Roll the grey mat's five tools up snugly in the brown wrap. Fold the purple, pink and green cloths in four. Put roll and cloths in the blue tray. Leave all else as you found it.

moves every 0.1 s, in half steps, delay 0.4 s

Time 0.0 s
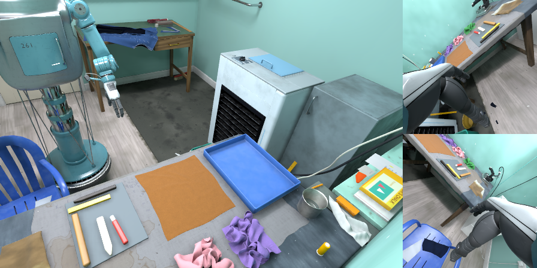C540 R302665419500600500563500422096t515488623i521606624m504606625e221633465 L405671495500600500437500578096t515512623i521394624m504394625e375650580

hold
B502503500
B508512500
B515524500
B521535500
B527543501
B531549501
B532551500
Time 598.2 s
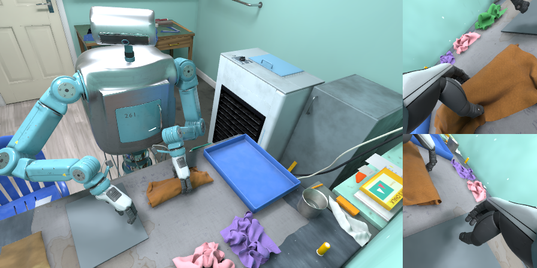C540 R451690361508600496588491453030t515524624i521569625m504569626e355658385 L496699404502600497446504584058t515492624i521419626m504418625e509684486

hold
L500496500
hold
hold
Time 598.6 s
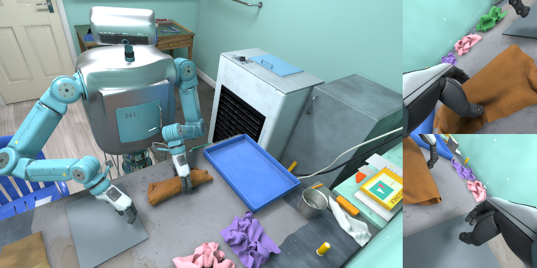C540 R451690361508600496588491453030t515524624i521569625m504569626e355658385 L497696404502600496446504584058t515492624i521419626m504418625e509684485

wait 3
L503486499500502500500e511494492
L506470501
L508462502500504500500
L508464502
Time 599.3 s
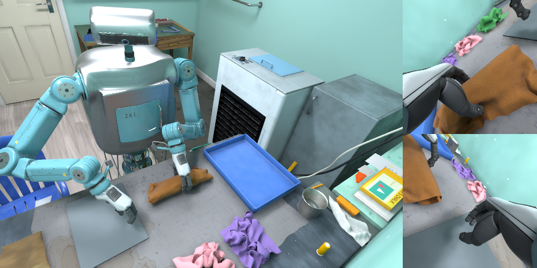C540 R451690361508600496588491453030t515524624i521569625m504569626e355658385 L497695404502600496446504584058t515492624i521419626m504418625e509684484

L509464500500504500500
L511464501500504500500
L517470503500508500500e530486487
L522476506500512500500e549480498
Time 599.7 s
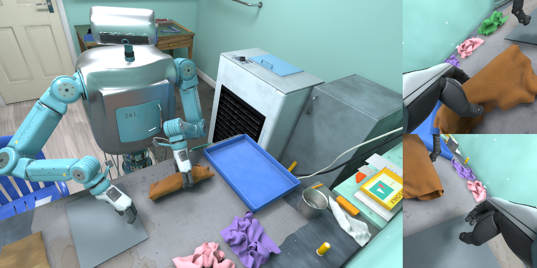C540 R451690361508600496588491453030t515524624i521569625m504569626e355658385 L498689404502600496448504585058t515492624i521419626m504418625e511683482

L534484510501518498500e554482514
L539490513500522500500e548486529
L542492515500526500500
L541492516500530500500
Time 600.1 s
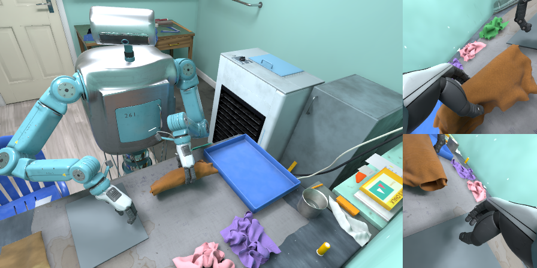C540 R451690361508600497588491453030t515524624i521569625m504569626e355658385 L501682404502600496452504588058t515492624i521419626m504418625e514681479

L540494515500530500500
L540496515500530500500
L540496515500530500500
L539496517500530500500
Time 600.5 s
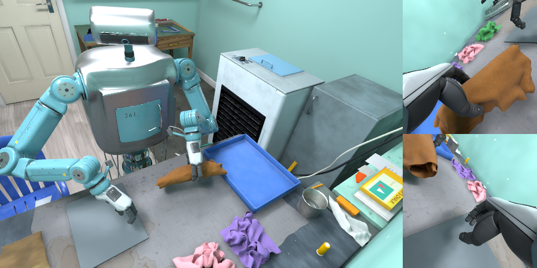C540 R451690361508600496588491453030t515524624i521569625m504569626e355658385 L509680407501600496468504595058t515492624i521419626m504418625e525677484

L537496516500528500500
L538498514500528500500
L540498515500530500500
L540498515500530500500
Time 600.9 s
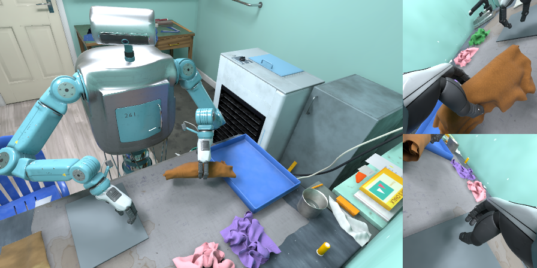C540 R451690361508600496588491453030t515524624i521569625m504569626e355658385 L517680410500600496490504599058t515492624i521419626m504418625e533673492

L540498515500528500500
L540498515500528500500
L541500514500530500500
L539500513500530500500
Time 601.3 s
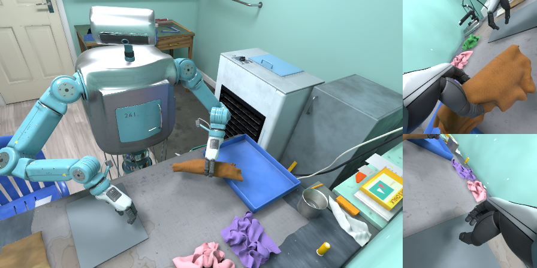C540 R451690361508600496588491453030t515524624i521569625m504569626e355658385 L525679414499600496512504599058t515492624i521419626m504418625e540668500

L535498511500530500500
L532498509500528500500
L520498505500518500500
hold
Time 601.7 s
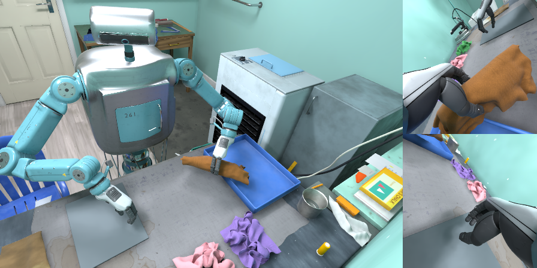C540 R451690361508600496588491453030t515524624i521569625m504569626e355658385 L534679417498600496533505594058t515492624i522419626m504418625e545663505

hold
hold
L513500505501512498500
L526502508501524498500
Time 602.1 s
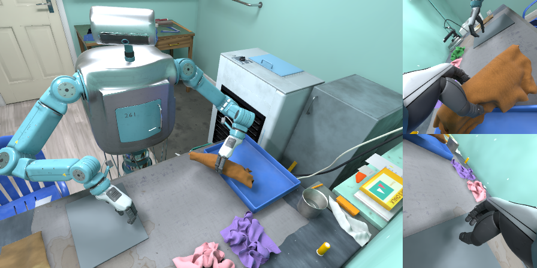C540 R451690361508600496588491453030t515524624i521569625m504569626e355658385 L539679418497600496548505588058t515492624i522419626m504418625e548660505

L535502508500528500500
L535500508500530500500
L538500510500530500500
L542502512500530500500
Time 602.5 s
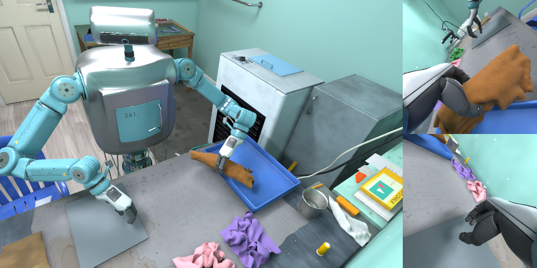C540 R451690361508600496588491453030t515524624i521569625m504569626e355658385 L541679419498600496553504585058t515492624i522419626m504418625e549659505

L546506517500528500500
L551506520501528498500
L554506521501522498500
L551506520500516500500
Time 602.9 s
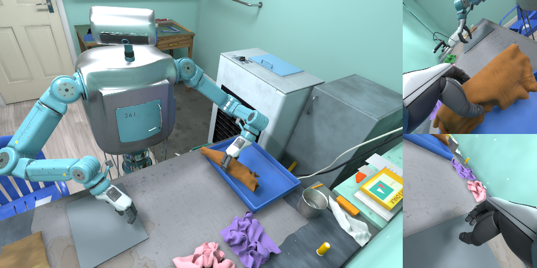C540 R451690361508600496588491453030t515524624i521569625m504569626e355658385 L548680421497600497570505571058t515492624i522419626m504418625e551656502

L542514519500510500500
L534520517
L528526516501502498500
L526526515500504500500
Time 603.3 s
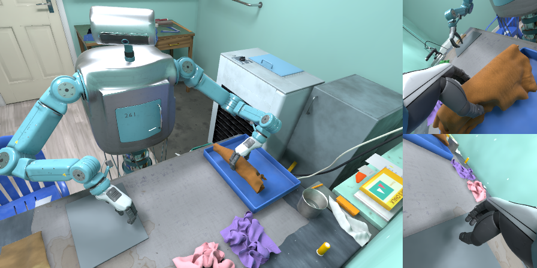C540 R451690361508600496588491453030t515524624i521569625m504569626e355658385 L559681425496600497581505558058t515492624i522419626m504418625e553653498

L527526513
L527524513
L526520515
L527516517
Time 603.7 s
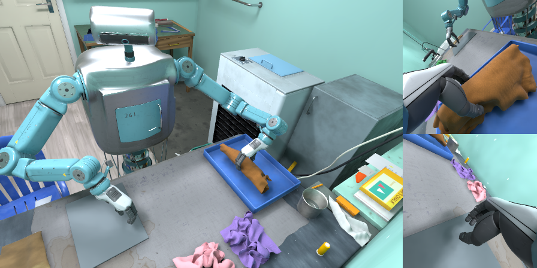C540 R451690361508600496588491453030t515524624i521569625m504569626e355658385 L566686428496600497584505554058t515492624i522419626m504418625e554651498

L527512517500500500500
L525510516
L526508515499500502500
L525508516
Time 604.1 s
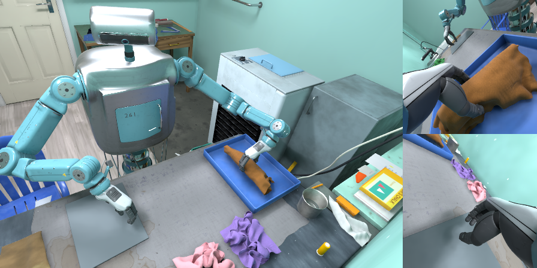C540 R451690361508600496588491453030t515524624i521569625m504569626e355658385 L572691431495600497584505553058t515492624i522419626m504418625e554651497

L525506516
L523504515
L516502509498500499500
hold
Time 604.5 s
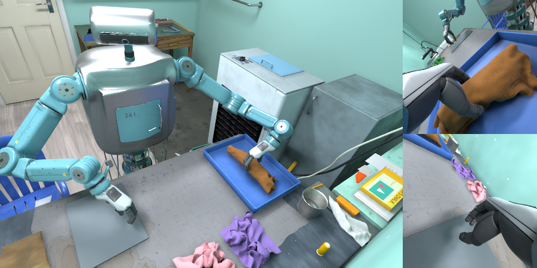C540 R451690361508600496588491453030t515524624i521569625m504569626e355658385 L578693435494600497584507553058t515492624i522419626m504418625e555650497

L500498500500500500500
hold
hold
L507502504
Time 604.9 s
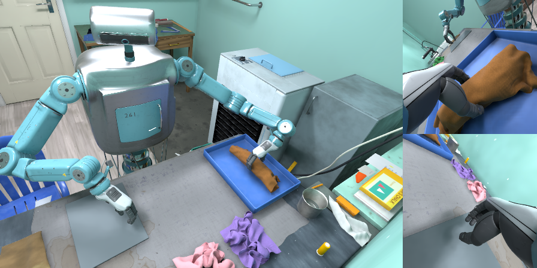C540 R451690361508600496588491453030t515524624i521569625m504569626e355658385 L582694437494600496584507553058t515492624i522419626m504418625e556648496

L513504510
L516506512
L516506512
L517506510
L516506509
L514506508
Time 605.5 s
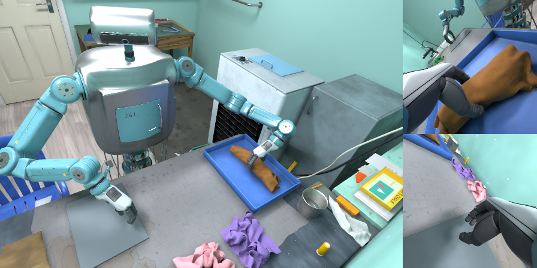C540 R451690361508600496588491453030t515524624i521569625m504569626e355658385 L582695438494600496584507553058t515492624i522419626m504418625e556648495

L511504509
L510502506
L510504506
L510504506
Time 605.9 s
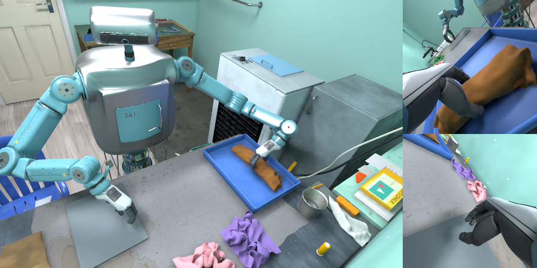C540 R451690361508600496588491453030t515524624i521569625m504569626e355658385 L586696440494600496584507553058t515492624i522419626m504418625e557646494

L509504508501500498500
L509504508
L510504506
L507504504
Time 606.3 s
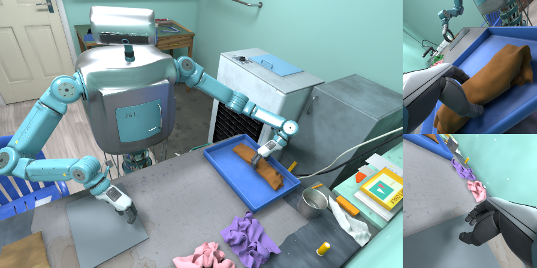C540 R451690361508600496588491453030t515524624i521569625m504569626e355658385 L589698442494600496584507553058t515492624i522419626m504418625e557645492

Lt501480498
hold
hold
hold
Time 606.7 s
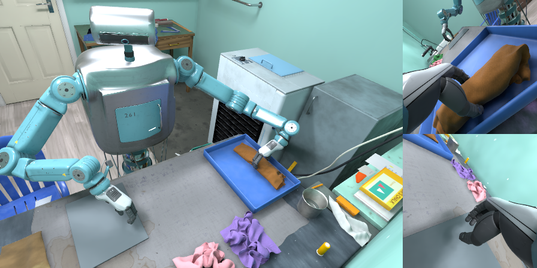C540 R451690361508600496588491453030t515524624i521569625m504569626e355658385 L591698443495600496584506553058t515491624i522419626m504418625e557644490

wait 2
L499504502t501481499m500506499
Lt501488499i499507499m500503499
L500506500t501496500i499500500m500499500
Lt501500500i500498500m500498500
Lt500503500i500496500m500496500
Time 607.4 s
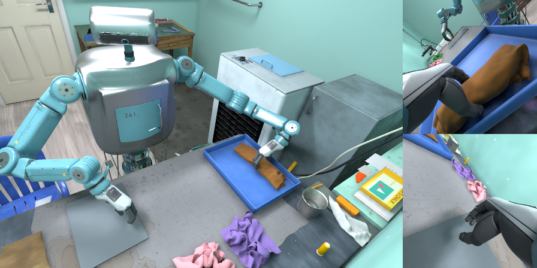C540 R451690361508600496588491453030t515524624i521569625m504569626e355658385 L591698443495600497584506553058t515491624i522418626m504418625e558643490

L497506501i500496500m500496500
L496506500t500506500i500495500m500496500
Lt500507500m500497500
L497504498t500508500i500497500m500497500
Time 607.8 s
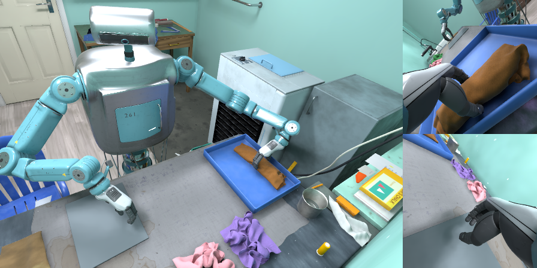C540 R451690361508600496588491453030t515524624i521569625m504569626e355658385 L591698443495600497584506553059t515490624i521416626m504416625e558643490

Lt500510500i500497500m500496500
L496502500t500509500i500497500
Lt500508500i500496500m500496500
L498498499t501506500i500496500m500497500
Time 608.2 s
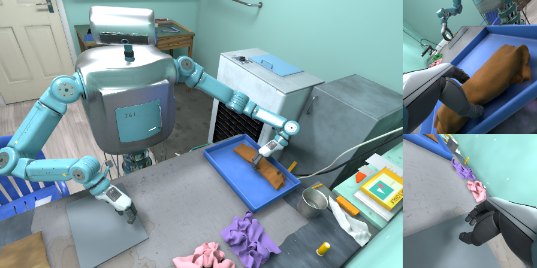C540 R451690361508600496588491453030t515524624i521569625m504569626e355658385 L591698443495600497584506553067t515493624i521411626m504411625e557644491

L498496499
L498492499t500501500i500498500m500498500
L502488501t500497500
L502484501t500496500
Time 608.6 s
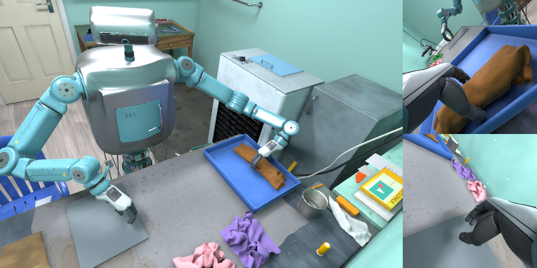C540 R451690361508600496588491453030t515524624i521569625m504569626e355658385 L590698442495600497584506553081t515503624i521407626m504407625e557645491

L500480500
L499476502
L500470500
L500464500
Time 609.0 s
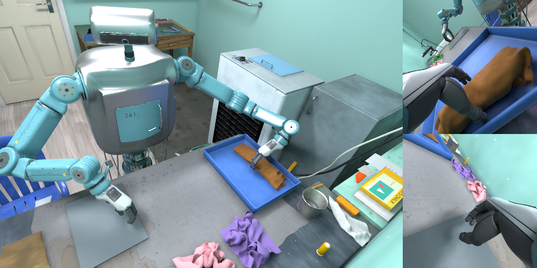C540 R451690361508600496588491453030t515524624i521569625m504569626e355658385 L590697442495600497584506553087t515506624i521404626m504404625e557644492

L497458498
L491454495
L484454488
L478458486e506492515
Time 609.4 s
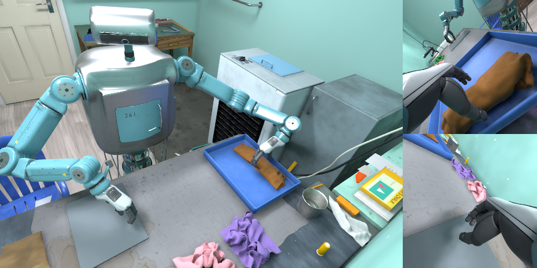C540 R451690361508600496588491453030t515524624i521569625m504569626e355658385 L590693443495600497584506553084t516503624i521404626m504404625e558643493

L477470487e505492516
L483484490e503494511
L491494495
hold
